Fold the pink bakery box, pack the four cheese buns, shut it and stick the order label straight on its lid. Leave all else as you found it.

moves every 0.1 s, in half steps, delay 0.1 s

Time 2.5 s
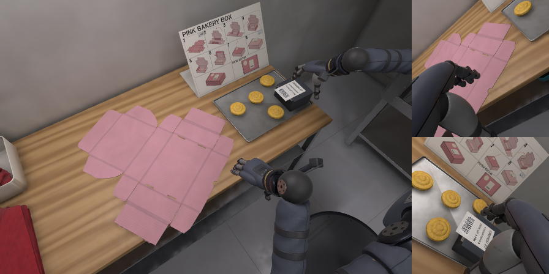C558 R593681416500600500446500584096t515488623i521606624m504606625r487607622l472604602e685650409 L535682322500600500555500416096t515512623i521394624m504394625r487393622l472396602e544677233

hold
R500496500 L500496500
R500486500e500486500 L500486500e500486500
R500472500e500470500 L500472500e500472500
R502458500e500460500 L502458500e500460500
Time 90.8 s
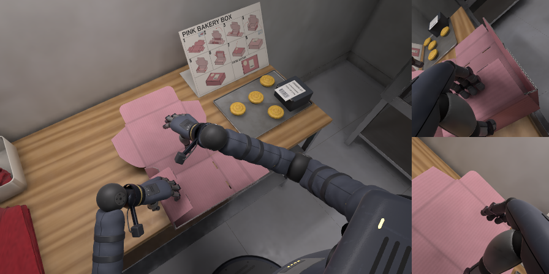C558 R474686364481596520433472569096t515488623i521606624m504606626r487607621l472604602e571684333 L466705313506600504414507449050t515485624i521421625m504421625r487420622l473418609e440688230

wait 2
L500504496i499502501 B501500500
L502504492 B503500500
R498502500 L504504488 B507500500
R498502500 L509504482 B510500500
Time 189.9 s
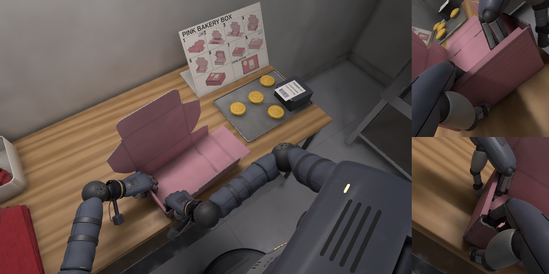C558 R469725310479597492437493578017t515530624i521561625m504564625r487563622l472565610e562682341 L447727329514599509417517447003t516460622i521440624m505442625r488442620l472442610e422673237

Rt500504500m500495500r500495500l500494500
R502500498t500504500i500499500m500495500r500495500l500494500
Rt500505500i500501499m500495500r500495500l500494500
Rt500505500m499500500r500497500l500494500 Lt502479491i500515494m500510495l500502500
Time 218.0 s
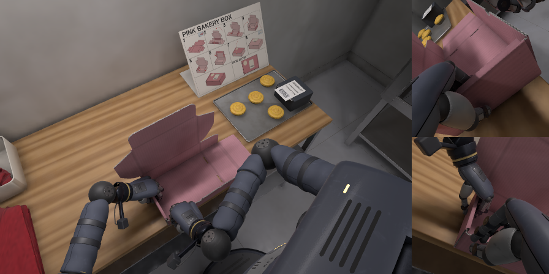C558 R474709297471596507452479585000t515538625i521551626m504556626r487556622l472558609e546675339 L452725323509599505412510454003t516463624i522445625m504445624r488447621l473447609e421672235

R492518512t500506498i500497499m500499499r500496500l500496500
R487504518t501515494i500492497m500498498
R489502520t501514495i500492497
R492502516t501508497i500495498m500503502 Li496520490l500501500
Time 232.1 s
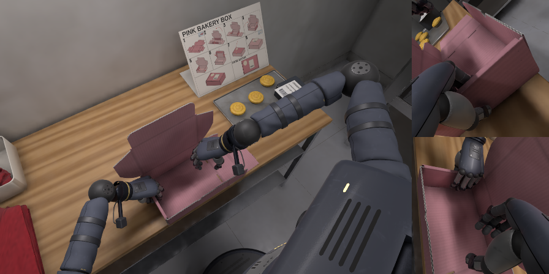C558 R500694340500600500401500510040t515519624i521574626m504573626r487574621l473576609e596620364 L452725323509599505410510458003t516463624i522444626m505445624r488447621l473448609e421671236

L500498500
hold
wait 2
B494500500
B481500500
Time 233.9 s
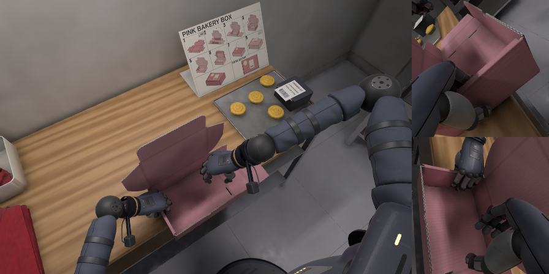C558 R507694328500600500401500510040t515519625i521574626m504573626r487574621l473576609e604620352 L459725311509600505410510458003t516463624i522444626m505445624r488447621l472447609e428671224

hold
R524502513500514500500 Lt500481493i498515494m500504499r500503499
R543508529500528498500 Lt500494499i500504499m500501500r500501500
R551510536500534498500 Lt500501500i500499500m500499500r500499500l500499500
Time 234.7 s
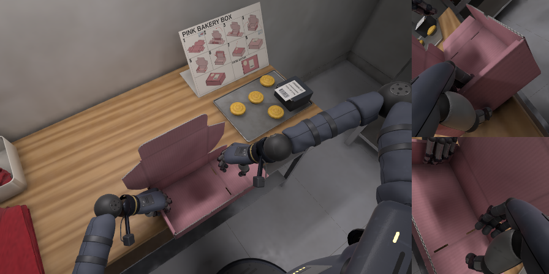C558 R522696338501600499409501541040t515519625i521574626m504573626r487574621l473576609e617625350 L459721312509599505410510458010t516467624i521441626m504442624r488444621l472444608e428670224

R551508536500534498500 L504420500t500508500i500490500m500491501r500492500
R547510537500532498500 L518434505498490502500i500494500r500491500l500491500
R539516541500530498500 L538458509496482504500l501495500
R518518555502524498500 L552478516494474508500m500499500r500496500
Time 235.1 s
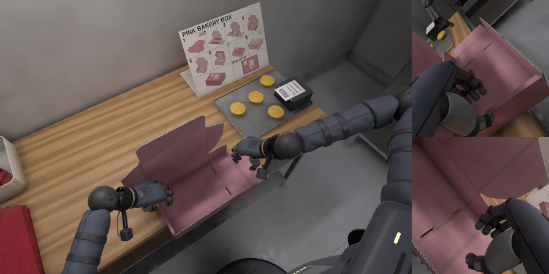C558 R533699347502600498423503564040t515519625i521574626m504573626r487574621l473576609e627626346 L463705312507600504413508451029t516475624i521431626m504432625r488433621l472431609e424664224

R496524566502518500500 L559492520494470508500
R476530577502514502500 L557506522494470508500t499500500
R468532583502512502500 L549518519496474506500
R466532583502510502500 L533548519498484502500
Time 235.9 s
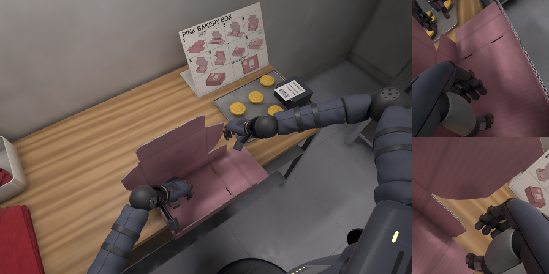C558 R525709374500600500434500575040t515519625i521574626m504573626r487574621l473576609e616630350 L477721320500600500427500432029t515476624i521431626m504432625r488431621l473429609e430670231

L502534500
L500524498
L500522500
L500516500
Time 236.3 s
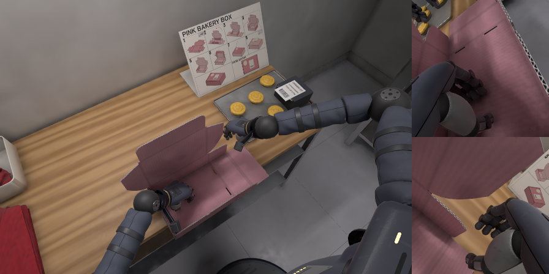C558 R525709374500600500434500575040t515519625i521574626m504573626r487574621l473576609e616630350 L478728320500600501427501432029t515476624i522432625m504432625r488431621l473429609e432674231

Lt500499500i499499500
hold
Lt500498500
Lt501497500i500501500
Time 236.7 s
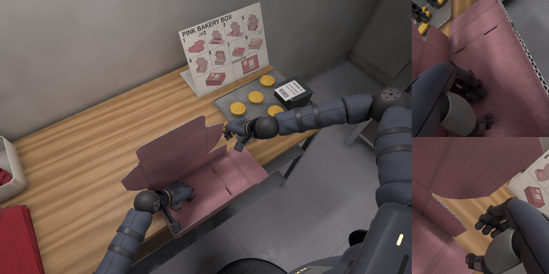C558 R525709373500600500434500575040t515519624i521574626m504573626r487574621l473576609e616630350 L478728320500600500427500432029t515476624i521432625m504432625r488431621l473429609e432674231

Lt501493499i500503500m500501500
R498500504 Lt501490498i500505499m500502499
hold
Lt500494499i500503499m500501500
R498500502 Lt500500501i500501500
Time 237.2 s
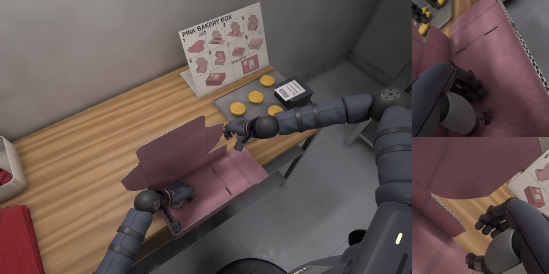C558 R525709374500600500434500575040t515519624i521574626m504573626r487574621l473576609e616630350 L478728321501600501427501432018t516467622i521435624m504433624r488431621l473429609e432675231

Lt500503501i500500501m500499501
Lt500505502i500499501
Re504514498
Re514536494 Lt499505501i500498500
R498502500e518556491 Lt499506501m500499500
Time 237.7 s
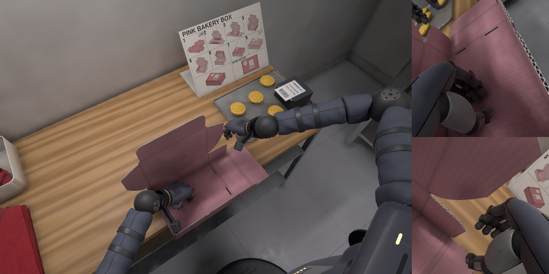C558 R525709374500600500434500575040t515519625i521574626m504573626r487574621l473576609e617634350 L478728321501600501427501432019t516467623i521434625m504433625r488431621l473429609e432675231

Re516558488
Re516556486 Li500498501
Re512552486
Re508554484 Lt499507502
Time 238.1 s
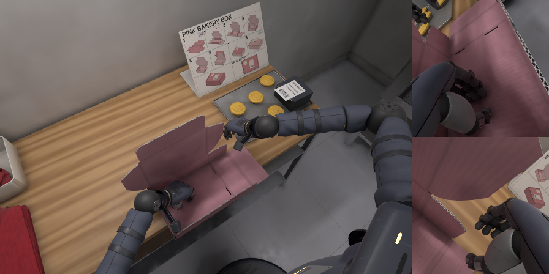C558 R525709374500600500434500575040t515519625i521574626m504573626r487574621l473576609e620646347 L478728321501600501427501432020t516468623i521434624m504433625r488431621l473429609e432675231

Re507556482
Re505554482
Re501556480
Re497560478
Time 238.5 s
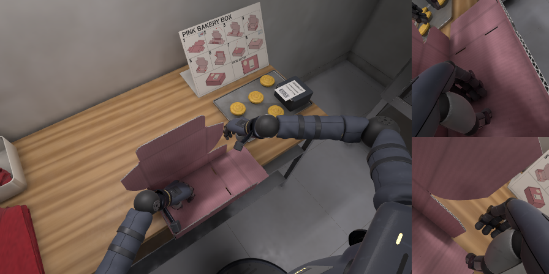C558 R525709374500600500434500575040t515519625i521574626m504573626r487574621l473576609e621658343 L478728321501600501427501432020t516469623i521434625m504432625r488431621l473429609e432675231

Re495560474
Re491560472 L496514496
Re487560470
R498502500e483562467
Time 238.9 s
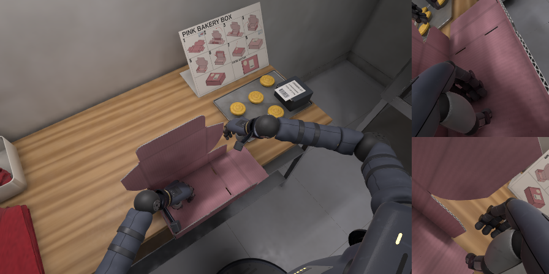C558 R525709374500600500434500575040t515519624i521574626m504573626r487574621l473576609e620667339 L478728321501600501427501432020t516468623i521434625m504432625r488431621l473429609e432674231

Re477562465
Re471562461
Re465562459
Re459560457
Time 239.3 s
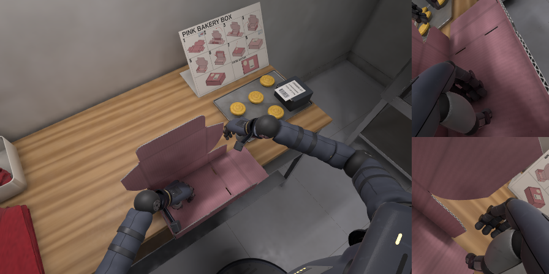C558 R525709374500600500434500575040t515519624i521574626m504573626r487574621l473576609e615681331 L478728321501600501427501432020t516468623i521434625m504432625r488431621l473429609e432674231

Re453556455
Re449552453
Re447544454
hold
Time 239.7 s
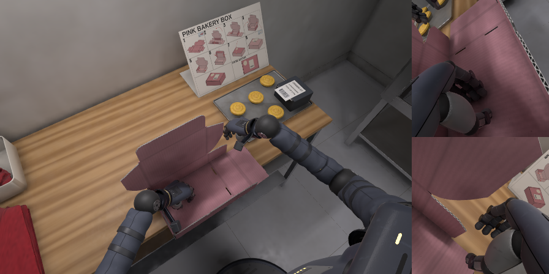C558 R525709374500600500434500575040t515519625i521574626m504573626r487574621l473576609e603695319 L478728321501600501427501432020t516469623i521434625m504432625r488431621l473429609e432674231

hold
R498500502500500500500
hold
hold
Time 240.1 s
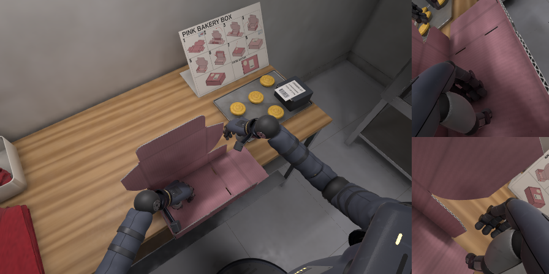C558 R525709374500600500434500575040t515519625i521574626m504573626r487574621l473576609e602696318 L478728321500600501427501432020t516469623i521434625m504432625r488431621l473429609e432674231

R486536498500502500500
R474568489500504500500
R477562465
R486534444
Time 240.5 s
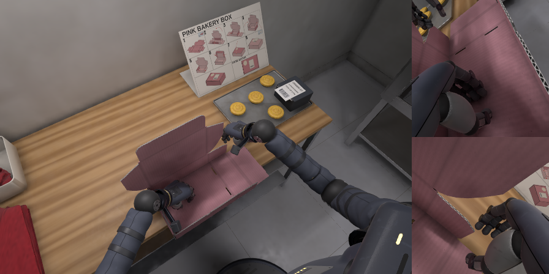C558 R522718372500600500436500577040t515519625i521574626m504573626r487574621l473576609e601699313 L478728321500600501427501432020t516469623i521434625m504432625r488431621l473429609e432674231

R492514426504500502500
R492506416508500506500i500499500
R480504415510500508500
R464504425510500510500
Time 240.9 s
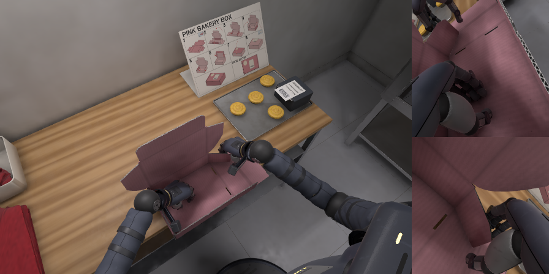C558 R520721356497600504436495577040t515519624i521575626m504573626r487574621l473576609e604704302 L478728321500600501427501432021t516469623i521434625m504432625r488431621l473429609e432674231

R444504440512500510500i500498499
R429506458514500510500
R420506482514500510500
R430506500512498510500e466498513
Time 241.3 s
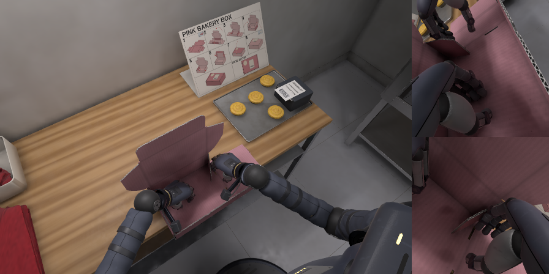C558 R507721345489598514437482576039t515519625i521572625m504573626r487574621l473576609e597708294 L478728321500600501427501432020t516469623i521434625m504432625r488431621l473429609e432674231

R492500500500498500500e509492526
R562496496488500490500i500501501e547490519
R596494509484500488500m500501500e566488518
R599494527484500488500e569482524
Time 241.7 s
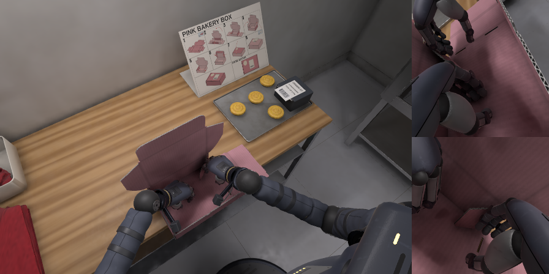C558 R510721344490599512437485576039t515519624i521573625m504573626r487574621l473576609e604706299 L478728321501600501427501432020t516468623i521434625m504432625r488431621l473429609e432675231

R599498531486500488500
R597500521488500490500
R598502497490500492500
R591500475492500494500
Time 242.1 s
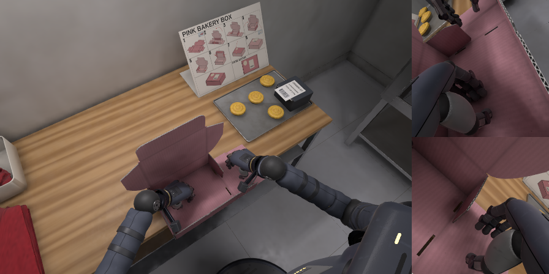C558 R532720348498600503436496577040t515520624i521574626m504574626r487574621l473576609e621701300 L478728321501600501427501432020t516468623i521434625m504432625r488431621l473429609e432674231

R558502448
R518502430
R471500453
R436500490
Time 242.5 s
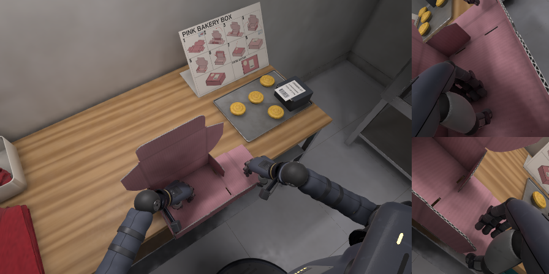C558 R542721338499600501436499577040t515520624i521574626m504574626r487574621l473576609e629699294 L478728321500600501427501432021t515469623i521434625m504432625r488431621l473429609e432674231

R421502524
R419502540
R417500530500496502500
R416498508502494506500t501502500
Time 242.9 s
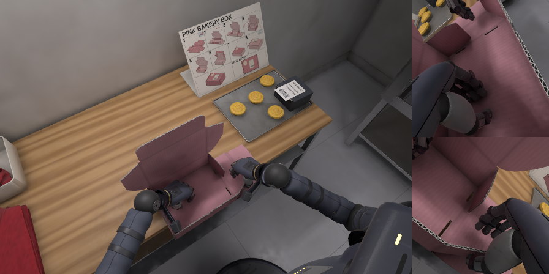C558 R528721340500600500436500577041t514518625i521574626m504574626r487574621l473576609e614704299 L478728320500600501427501432021t515469623i521434625m504432625r488431621l473429609e432674231

R421498480502492510500
R429498456502490512500t502503500
R448500436502488512500
R466492431502488512500
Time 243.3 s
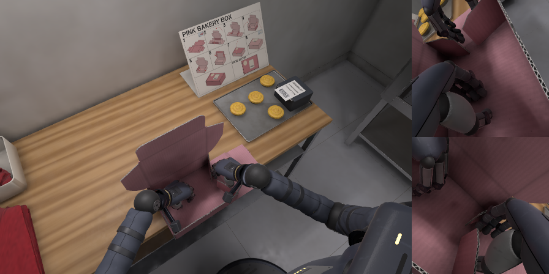C558 R509720335493600501431494572039t514520625i521574626m504574626r487574621l473576609e601707298 L478728321500600501427501432021t516469623i521434625m504432625r488431621l473429609e432674231

R483462465500486504500
R498434512498484496500
R519432541498480492500
R539450545500474492500t500499500
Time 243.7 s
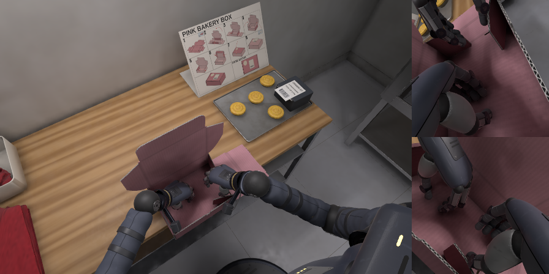C558 R507710331491600500423493564038t515521625i521574626m504574626r487574621l473576609e598704304 L478728320500600501427501432021t515469623i521433625m504432625r488431621l473429609e432674231

R561470544500470494500
R577484544500468494500
R583492546500466494500
R583492546502466496500
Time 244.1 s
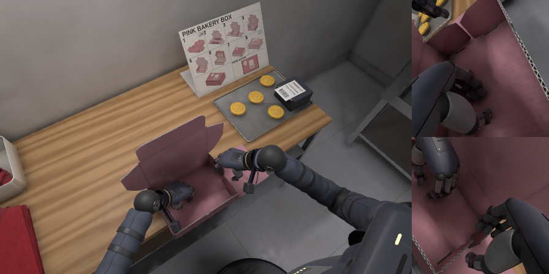C558 R521704340496600500410497544039t516520625i521574626m504574626r487574621l473576609e612697313 L478728320500600501427501432021t516469623i521433625m504432625r488431621l473429609e432674231

R583492544502466496500
R577494540500468494500
R545496527500480496500
R514500510
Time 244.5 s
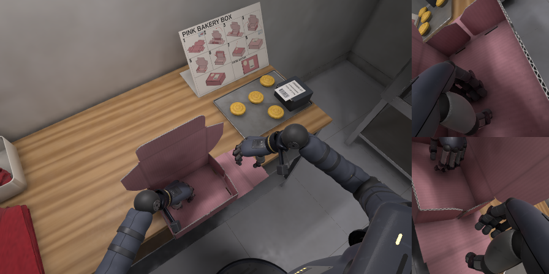C558 R538703349500600501402500522039t516520625i521574626m504574626r487574621l473576609e627689317 L478728320500600501427501432021t515469623i521434625m504432625r488431621l473429609e432674231

hold
hold
hold
hold
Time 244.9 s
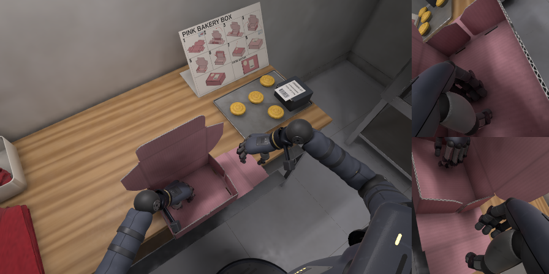C558 R539703349500600501402500521039t516520625i521574626m504574626r487574621l473576609e627689317 L478728320500600501427501432021t515469623i521434625m504432625r488431621l473429609e432674231

R529520483502490510500t499494500i500505500m500505500r500505500l500505500
R559538462505478520500
R575546452507474526500e607484395
R573548454507474526500t500498500l500502500e589482391
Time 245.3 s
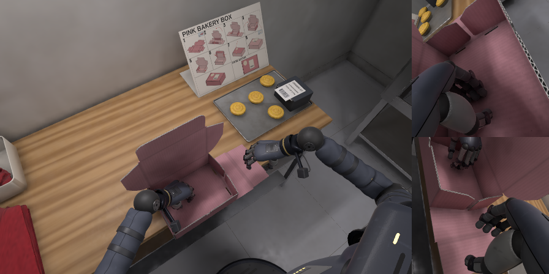C558 R547708344490599503401490510048t515516625i521578626m504578626r487579621l473580609e637688309 L478728321500600501427501432021t516469623i521433625m504432625r488431621l473429609e432674232

R567556458507478526500e567484388
R563566464507482528500e545492387
R561578468505488532500e519508389
R555588474505492534500e493522400
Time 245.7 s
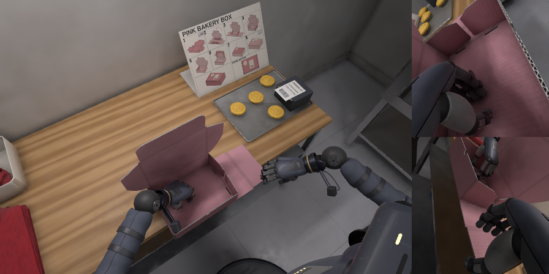C558 R561720336468595505405468495049t515515625i521578626m504579626r487579621l473582609e653685284 L478728320500600501427501432021t516469623i521434625m504432625r488431621l473429609e432674231

R537596481505494532500e468534425
R518600489503496528500e449544453
R502602498503500526500e439550478
R490596508503502522500
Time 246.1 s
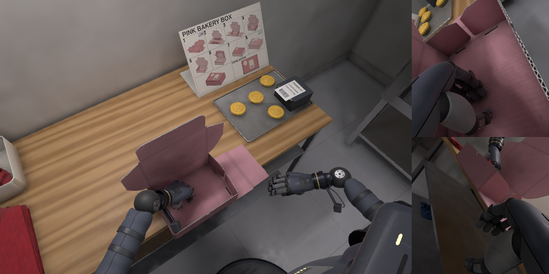C558 R567740332446584506416447491050t515515625i521578626m504579626r487579621l473582609e647692267 L478728320500600501427501432021t516469623i521434625m504432625r488431621l473429609e432674231

R471564525502500512500
R455530543500500504500
R448510553500500500500
R453498549
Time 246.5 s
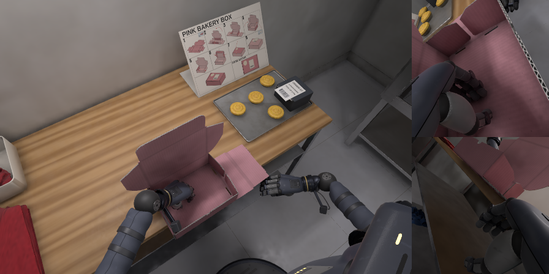C558 R559752340439579507421439491050t515515625i521578626m504579626r487579621l473582609e633702274 L478728320500600501427501432021t516469623i521434625m504432625r488431621l473429609e432675231

R471464531
R488430512500500496500
R498412502
R496408500500500496500
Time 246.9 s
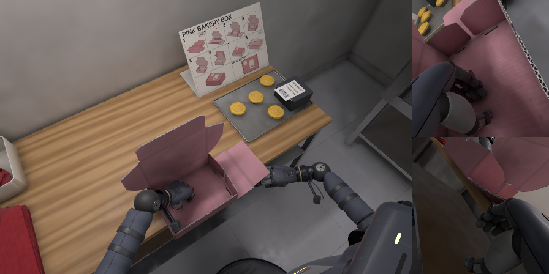C558 R555742344440580507420441491050t515515625i521578626m504579626r487579621l473582609e634701277 L478728321500600501427501432021t516469623i521434625m504432625r488431621l473429609e432674231

R488406496500500492500e544470511
R480406489500498488500
R468408483500496484500
R461412479500496484500
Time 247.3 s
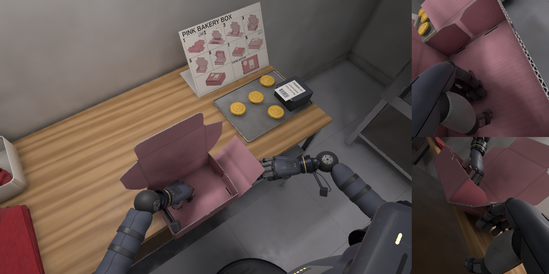C558 R551720341448585507415448490049t515515625i521578626m504578626r487579621l473582609e644693282 L478728320500600501427501432021t516469623i521434625m504432625r488431621l473429609e432674231

R453420475498494484500m499502499
R457434477496494484500
R498470504498494488500
R545506533500496494500
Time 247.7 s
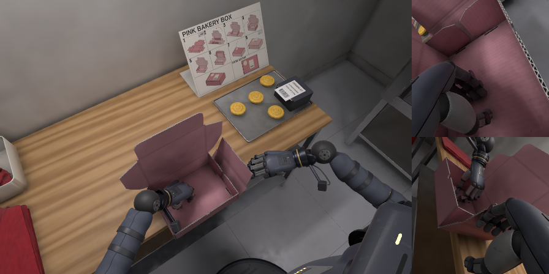C558 R544706337456590505411457487050t515515625i521579626m503579625r487579621l473582609e646689292 L478728320500600501427501432021t516469623i521434625m504432625r488431621l473429609e432674231

R569522548498494498500
R573524552498488498500
R568522556498484498500
R560518554498484500500m501500501
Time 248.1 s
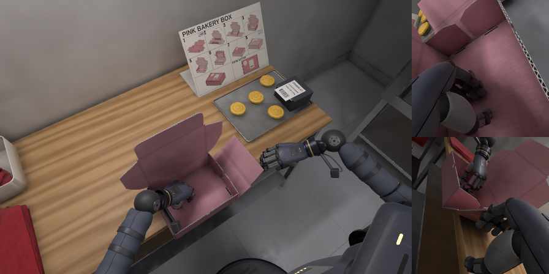C558 R561711349458591501411459480050t515515625i521579626m503580625r487579621l473582609e650684296 L478728320500600501427501432021t516469623i521434625m504432625r488431621l473429609e432674231

R537512533498490500500
R514504512
Rm500499500
hold
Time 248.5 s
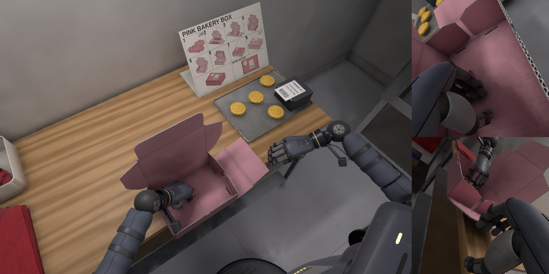C558 R566712353458591498412459476050t515514625i521579626m504580626r487579621l473582609e649683298 L478728320500600501427501432021t516469623i521434625m504432625r488431621l473429609e432674231

R496506506500498500500
R487524526496486502500
R475542547492472502500
R468546555492468502500
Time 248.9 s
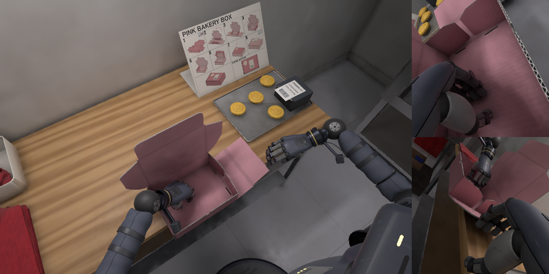C558 R564716356458590493414458470050t515514625i521579626m504579625r487579621l473582609e647684301 L478728320500600501427501432021t515469623i521434625m504432625r488431621l473429609e432675232

R467540547492472504500
R461518519496482502500
R454494493500492498500
R449474476504494490500
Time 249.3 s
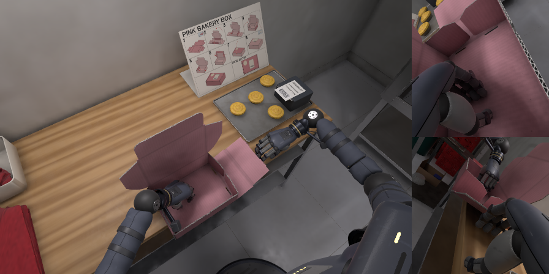C558 R555721362459589482422455458049t515514625i521579626m504578625r487579621l473582609e630687317 L478728321500600501427501432021t516469623i521434625m504432625r488431621l473429609e432674231

R443460472506494484500
R437448470507494482500
R435446466505494482500m500501500
R437448464502494488500
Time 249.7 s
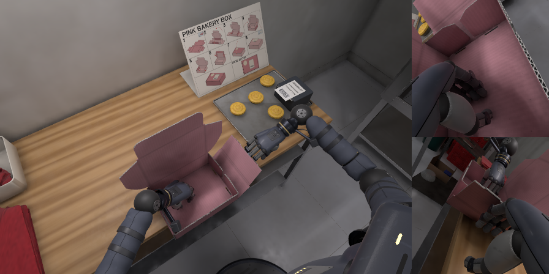C558 R543711355471594484419467452049t515514625i521579626m504579625r487579621l473582609e627685321 L478728321500600501427501432021t516469623i521434625m504432625r488431621l473429609e432674231

R437450464502496494500
R437454466502498494500
R439460466504498492500
R441470466506500490500
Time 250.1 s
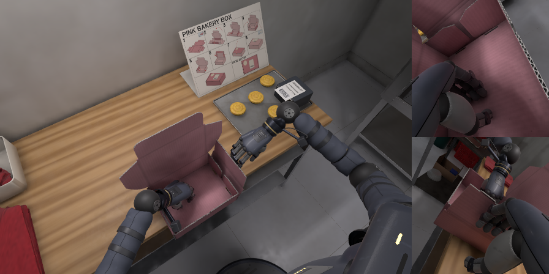C558 R530701347477596486418473449049t515514625i521579626m504579625r487579621l473582609e619685326 L478728321500600501427501432021t516469623i521434625m504432625r488431621l473429609e432674231

R441482464508500488500
R443498466508500486500
R445512468510500484500m500502500
R453526473510500484500
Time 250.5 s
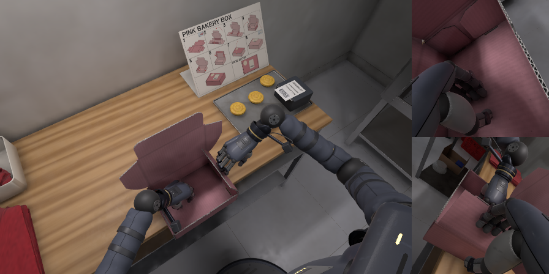C558 R519700340487599492416485448048t515514625i521578626m504577625r487579621l473582609e610685329 L478728321500600501427501432021t516469623i521434625m504432625r488431621l473429609e432674231

R463534479508500486500m500504500
R480526489504500492500i500503500
R492512498502500496500i500504500m500502500
Ri501505500
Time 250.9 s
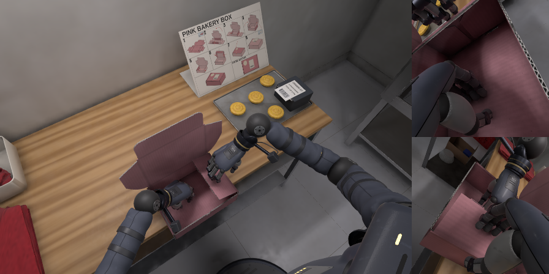C558 R514705337494600496415493447049t515514625i521576625m504580625r487579621l473582609e605686330 L478728320500600501427501432021t516469623i521434625m504432625r488431621l473429609e432674231

R498504502500500500500i501505500
Rt500504500i500497501m500497501r500496500l500497500
R496514506500502500500t500505500i500496501m500496501r500495500l500496500
R494526514500504500500t500505500i500495500m500495500r500495500l500496500
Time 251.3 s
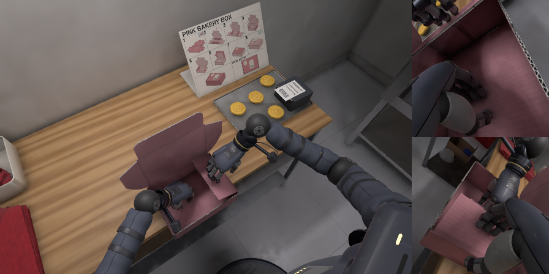C558 R514705337494600496415493447047t515516625i521576626m504579625r487578621l473580609e605686330 L478728320500600501427501432021t516469623i521434625m504432625r488431621l473429609e432674231

R493538518498506500500t500505500i500493500m500494500r500495500l500496500
R491544520498506502500t500505500i500493500m500494500r500495500l500496500
R491546522498506504500m500495500r500495500l500496500
R493544522500504504500t500505500i499493500m500495500r500495500l500496500
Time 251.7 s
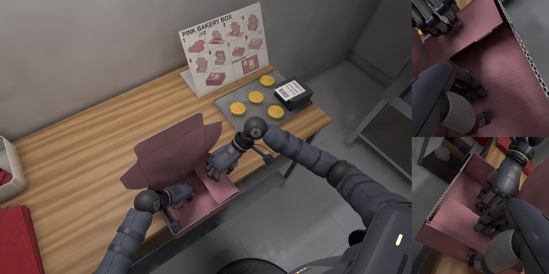C558 R512713341491599495413490451033t515523625i522569626m504572625r487570621l473575609e604688328 L478728320500600501427501432021t515469623i521433625m504432625r488431621l473429609e432674231

R495542522500506504500t500505500i499497499m500499500r500495500l500496500
R497540522498506502500t500505500r500495500l500495500
R499534520t500505500i500499499m500502500r501500500l500495500
R500530516t500507498i500493499m500497499r500499500l500493500
